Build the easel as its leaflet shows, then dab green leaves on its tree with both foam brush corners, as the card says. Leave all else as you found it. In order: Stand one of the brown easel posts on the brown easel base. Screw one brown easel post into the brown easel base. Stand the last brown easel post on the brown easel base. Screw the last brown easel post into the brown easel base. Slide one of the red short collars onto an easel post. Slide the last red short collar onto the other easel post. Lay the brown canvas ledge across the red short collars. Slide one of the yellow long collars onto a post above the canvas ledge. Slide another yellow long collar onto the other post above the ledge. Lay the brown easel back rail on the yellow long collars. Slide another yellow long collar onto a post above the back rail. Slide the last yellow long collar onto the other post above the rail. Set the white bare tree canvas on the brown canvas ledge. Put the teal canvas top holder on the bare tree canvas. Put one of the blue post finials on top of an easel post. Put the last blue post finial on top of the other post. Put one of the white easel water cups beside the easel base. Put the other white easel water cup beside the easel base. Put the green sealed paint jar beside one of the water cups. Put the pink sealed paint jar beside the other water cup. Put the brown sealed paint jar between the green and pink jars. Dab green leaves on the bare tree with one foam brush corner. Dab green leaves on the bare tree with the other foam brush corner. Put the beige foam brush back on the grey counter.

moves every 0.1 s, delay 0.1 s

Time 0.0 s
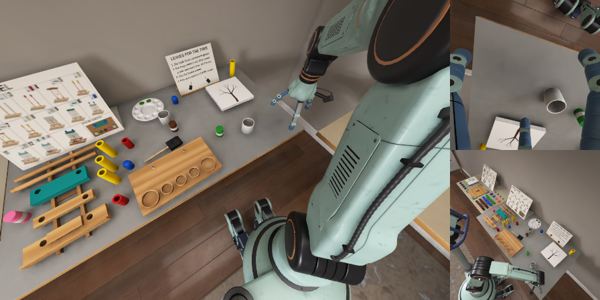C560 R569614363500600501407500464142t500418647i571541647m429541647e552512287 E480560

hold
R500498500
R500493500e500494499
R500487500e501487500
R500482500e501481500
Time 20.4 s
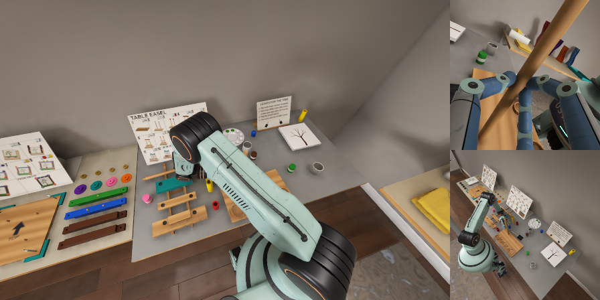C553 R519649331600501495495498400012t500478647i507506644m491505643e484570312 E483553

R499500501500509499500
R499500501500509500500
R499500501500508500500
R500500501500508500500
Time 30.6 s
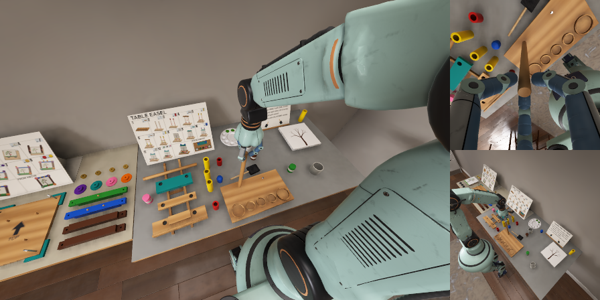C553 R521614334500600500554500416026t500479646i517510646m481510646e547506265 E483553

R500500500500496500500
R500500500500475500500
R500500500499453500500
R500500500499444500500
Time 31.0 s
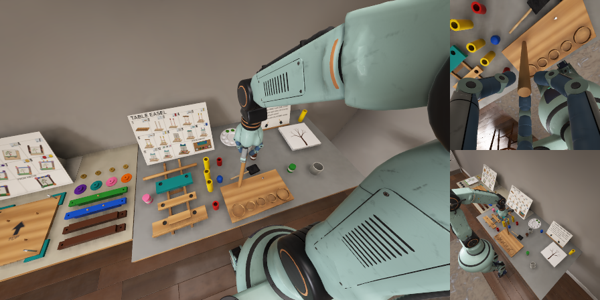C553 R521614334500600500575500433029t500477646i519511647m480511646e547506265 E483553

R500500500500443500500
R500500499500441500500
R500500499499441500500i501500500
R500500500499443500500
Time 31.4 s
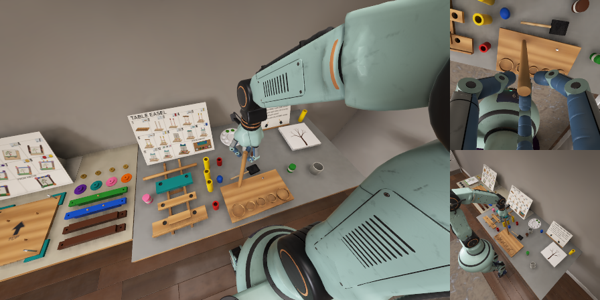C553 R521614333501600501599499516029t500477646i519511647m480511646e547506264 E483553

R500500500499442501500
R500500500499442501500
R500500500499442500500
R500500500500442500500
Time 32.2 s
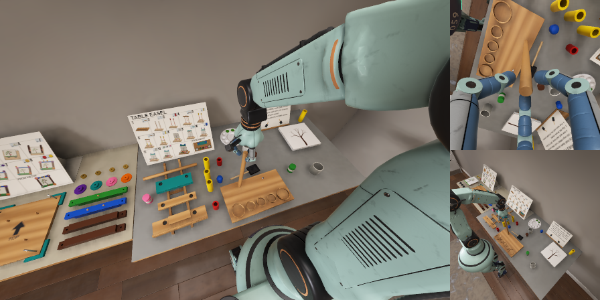C553 R521614333500600500464500593030t500477646i520511647m480511646e547506264 E483553

R500500500499442500500
R500500500499442500500
R500500500500442500500
R500500500500442501500
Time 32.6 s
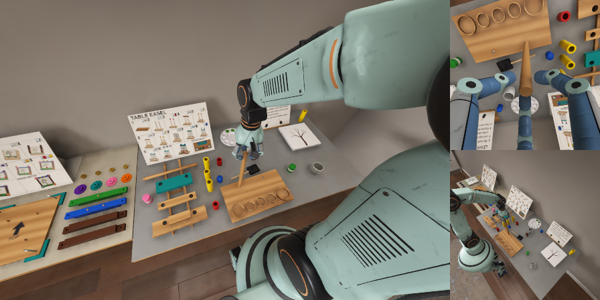C553 R521614334500600500405500531030t500477646i520511647m480511646e547506265 E483553

R500500500499442500500
R500500500499442500500
R500500500500442500500
R500500500500441500500
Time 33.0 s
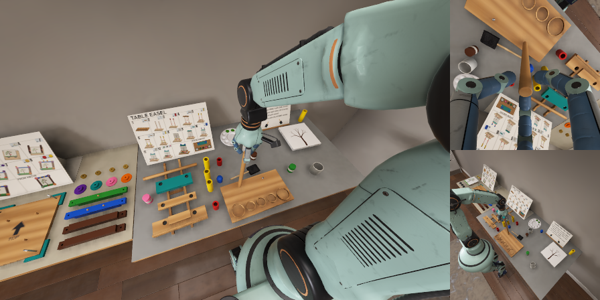C553 R521614334500600500416500446030t500477646i520511647m480511646e547506265 E483553

R500500500499446500500
R500500500499466500500
hold
hold
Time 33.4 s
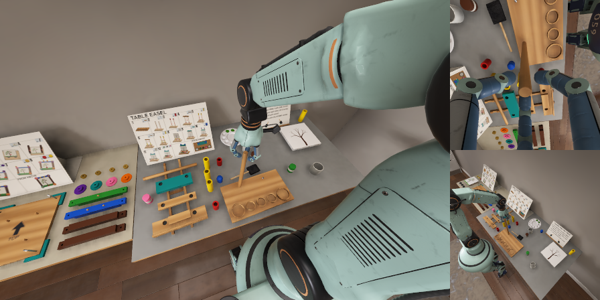C553 R521614334500600500464500407030t500477646i520511647m480511646e547506265 E483553

hold
Rt500511500i490494500m510494500
Ri489494500
Rt500506500i494497500m505497500
Rt500503498i495497497m505497497
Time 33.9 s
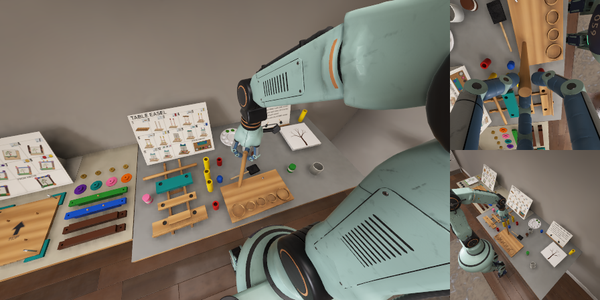C553 R521614334500600500464500407016t500485647i514508647m486508647e547506265 E483553

Rt500506496i492496494m509495494
Rm510494494
R500499500501513500500t500505498i494497497m507496496
R501499500501536500500
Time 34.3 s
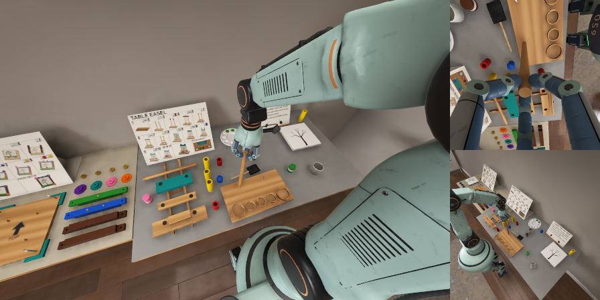C553 R521615334500600500461500408013t500486646i512507646m487508646e547506265 E483553

R501499500500552500500
R500499500500558500500i493497497m507494496
R500500500501558500500t500506497i492496496m508493495
R501500500501558500500i490495495m509493495
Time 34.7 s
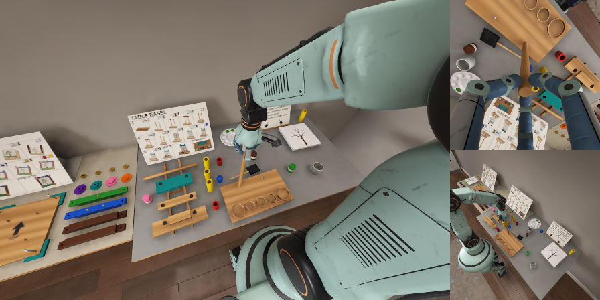C553 R521615333500600500408500462013t500486646i513507646m487508646e547506265 E483553

R501499500500558500500t500507497m509492495
R501499500500558500500
R501499500500558500500
R501499500500558500500
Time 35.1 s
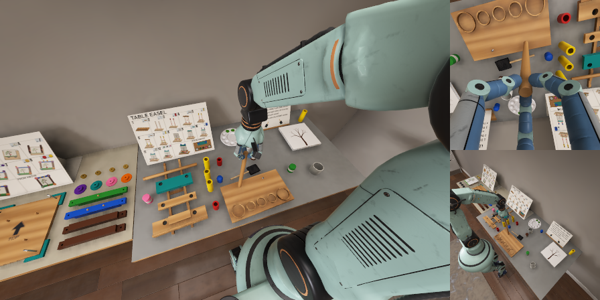C553 R521615333500600500412500547013t500486646i513507646m488508646e547506264 E483553

R501500500501559499500
R501500500501558499500
R501499500500558500500
R501499500500558500500
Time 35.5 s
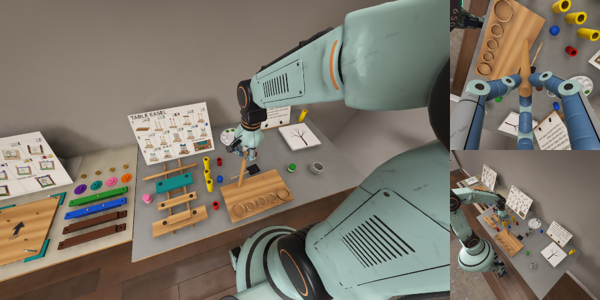C553 R521615333501600501471500596013t500486646i513506646m488508646e547506265 E483553

R501500500501559500500i489496495m508492495
R501500499501559500500
R501499499501559500500
R501500500500559500500
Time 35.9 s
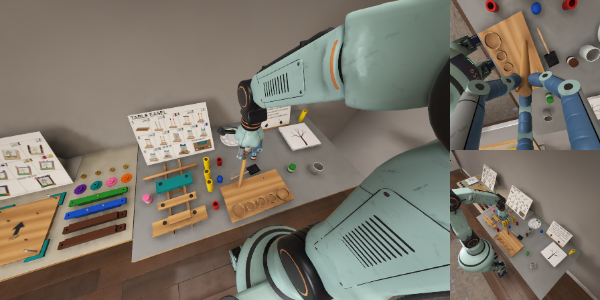C553 R521615333500600500565500576013t500486646i513506646m488508646e547506264 E483553

R501500500500558500500
R501499499500558499500i489498495m507492495
R501500499501558499500
R501500499501558500500
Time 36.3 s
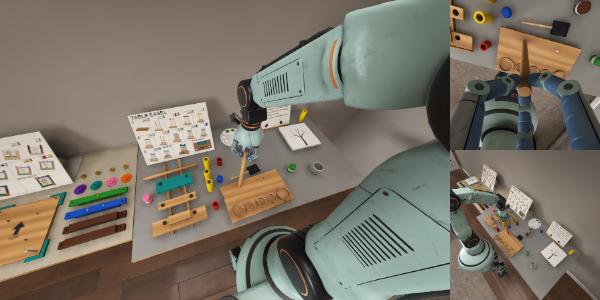C553 R521615333500600500600500497013t500485646i513506646m487507646e547506265 E483553

R501499499500558500500
R500500500500559500500
R500500500500546499500
R500500499500522499500t500508496i492496496m509494495
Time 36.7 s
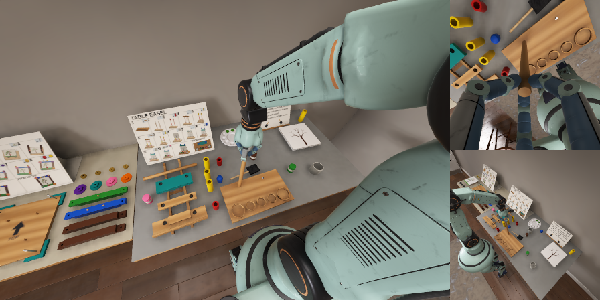C553 R521615334500600500563500422013t500485646i512507646m486506646e547506265 E483553

hold
Rt500505497i495497498m506496497
hold
Rt500503499i497499499m503498499
Rt500501500i499500500m501500500
Rt500498500i502501500m498501500
Rt500496500i503502500m496502500
R500500500t500493500i507504500m494504500
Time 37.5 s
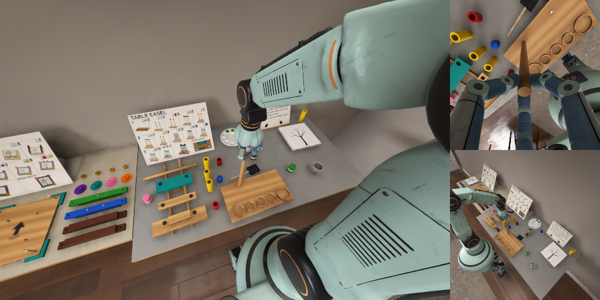C553 R521615333501600500554500416015t500484647i513507647m486507647e547506265 E483553

Rt500494500m495504500
Rm497503500
Rt500499500
R500500500500487500500
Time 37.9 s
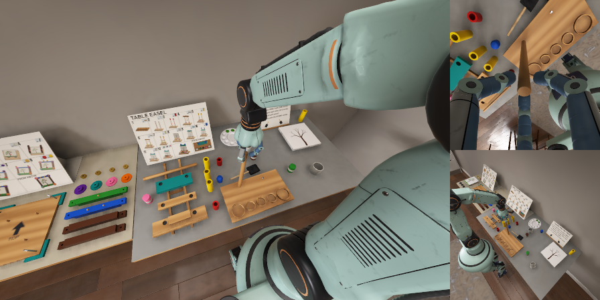C553 R521615333501600500554500416029t500477646i519511647m480511647e547506265 E483553

R500500500500463501500
R500500500500447501500
R501500500500442500500
R500500501499442500500
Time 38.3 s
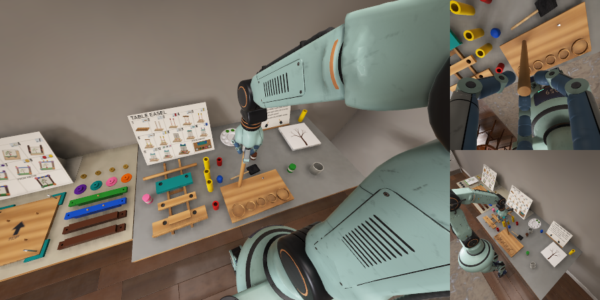C553 R521615333500600500587500451030t500477646i520511647m480511647e547506264 E483553

R500500501499442500500
R500500500500442500500
R500500500500442500500
R500500500499442500500
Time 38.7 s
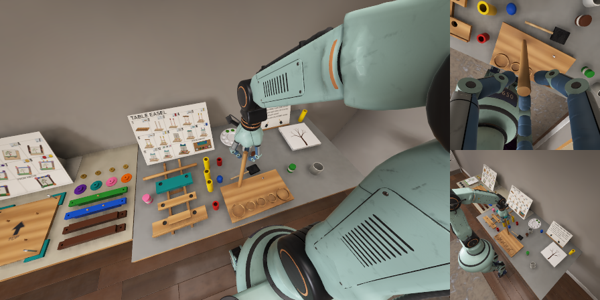C553 R521615334500600501593499537030t500477646i520511647m480511647e547506264 E483553

R499500500499442500500
R500500500499441500500
R500500500499442500500
R500500500499442501500
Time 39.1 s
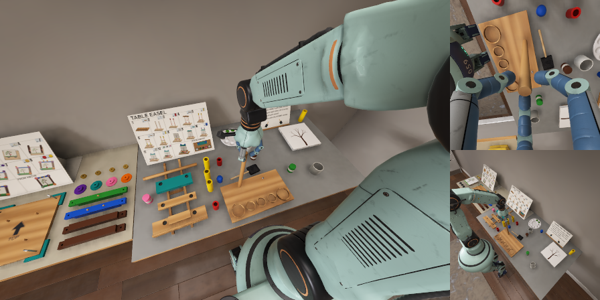C553 R521615334501600501530499595030t500477646i520511647m480511647e547506265 E483553

R500500500499442501500
R500500500500442500500
R500500500500442500500
R500500500499442500500
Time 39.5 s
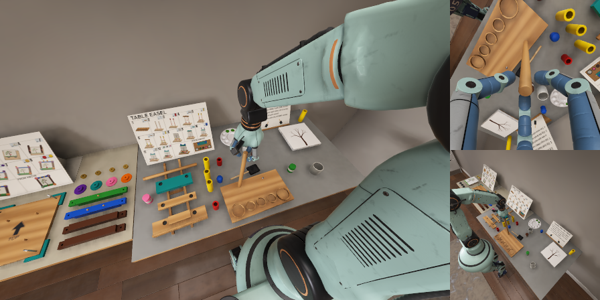C553 R521615334500600501444500583030t500477646i520511647m480511647e547506265 E483553

R500500500499442500500
R500500500500442500500
R500500500500442500500
R500500500499442500500
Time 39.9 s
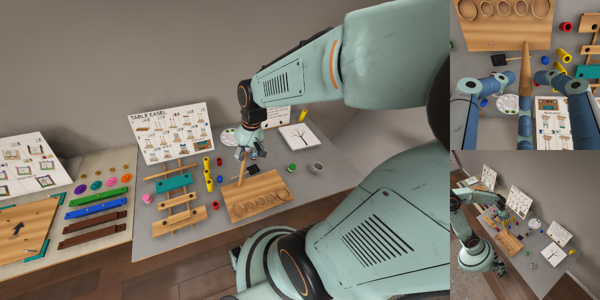C553 R521615334500600500400500509030t500477646i520511647m480511647e547506265 E483553

R500500500499441500500
R500500500500441500500
R500500500500441500500
R500500500500455500500
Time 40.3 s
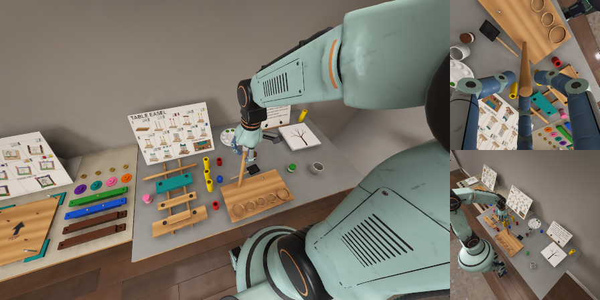C553 R521615334500600500423500436030t500477646i520511647m480511647e547506265 E483553

R500500500500480500500
R500500500500495500500
hold
hold
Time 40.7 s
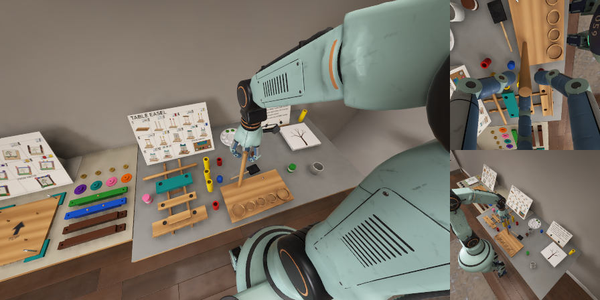C553 R521615334500600500465501406030t500477646i520511647m480511647e547506265 E483553

Rt500512500i490494500m510494500
Ri489494500
Rt500506500i495497500m506497500
Rt500503498i495497497m506497497
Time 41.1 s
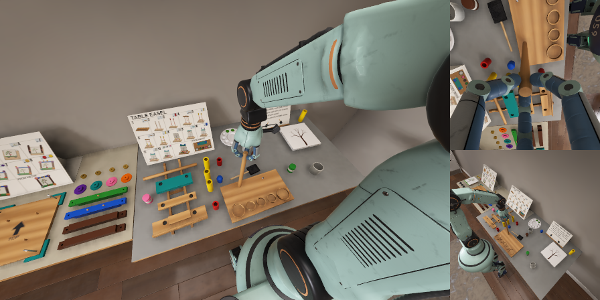C553 R521615334500600500465501406014t500485647i513508648m486508648e547506265 E483553

Rt500506496i491495494m510495494
Rt500509495i488493493m512494493
R500499500500513500500t500508496i489494494m511494494
R500499500500537500500
R500499500500553500500
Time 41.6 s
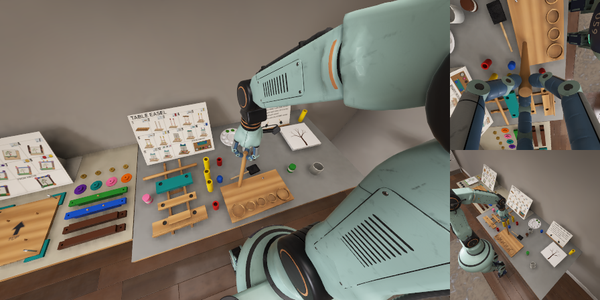C553 R521615334500600500458500409013t500486646i513507646m487507646e547506265 E483553

R500499500501558500500
R500499500501558500500m509493494
R500499500500558500500
R500499501500559500500
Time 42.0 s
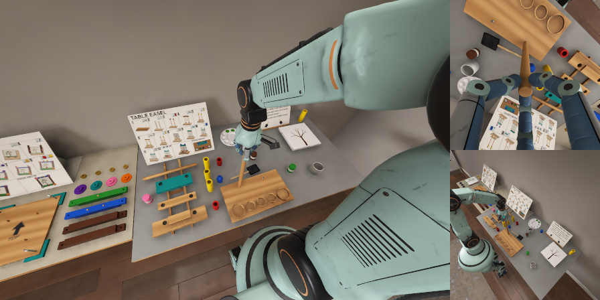C553 R521615334500600501404500471013t500486646i513506646m488508646e547506265 E483553

R500499501500559499500
R500499500501558499500
R500499500501558500500
R501499501501558500500i488496494m508493495
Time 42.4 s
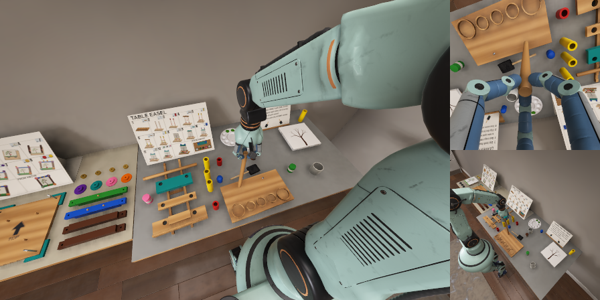C553 R521615334501600500418500557013t500486646i513506646m488507646e547506265 E483553

R501500501501558500500
R500499501501559500500
R501499501500559500500
R501500500500559500500
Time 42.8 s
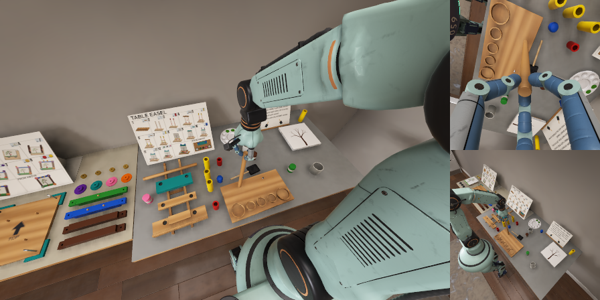C553 R521615334500600501481500598013t500486646i513506646m488507646e547506265 E483553

R501500500501558500500
R501499500501559500500
R501499500501558500500
R501500500501558500500
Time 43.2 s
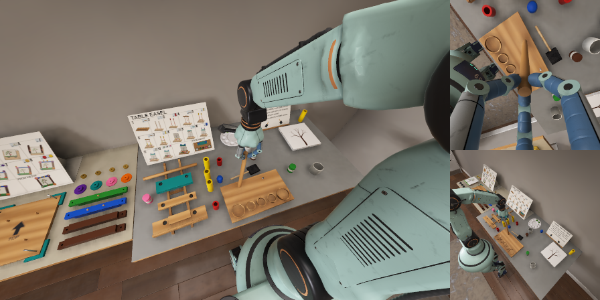C553 R521615334500600500573500568013t500485646i513506646m487506646e547506265 E483553

R501499500500558500500i488497494m508493495
R501499500500559500500
R501500500500559499500
R500500500501558499500i490497495
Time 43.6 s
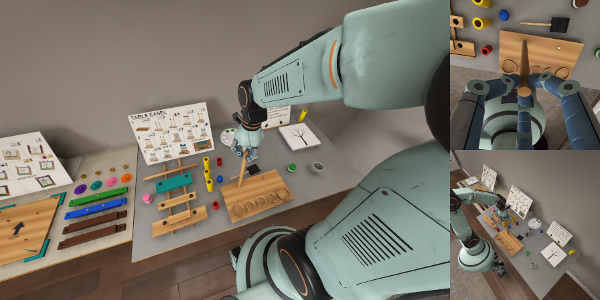C553 R521615334500600500599500486013t500485646i512507646m487506646e547506265 E483553

R500499500501558499500
R501499499500545500500
R500500500500521500500
Ri491495496
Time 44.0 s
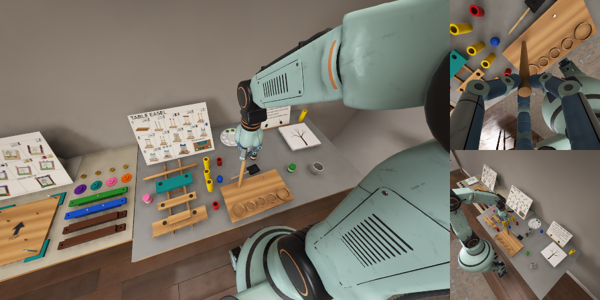C553 R521615334500600500558500419013t500485646i512507646m486506646e547506265 E483553

hold
R501499500500500500500
Rt500504498i496497498m505497498
R500500500t500501500i500500499m501500500
Rt500498500i502501500m498501500
Rt500496500i503502500m496502500
Rt500493500i506504500m494504500
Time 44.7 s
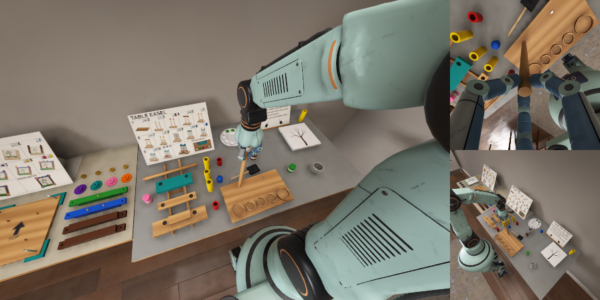C553 R521615334500600500554500416015t500484647i513508646m485507647e547506265 E483553

Ri506503500m495504500
Rm497503500
Rm499502500
R500500500500487500500
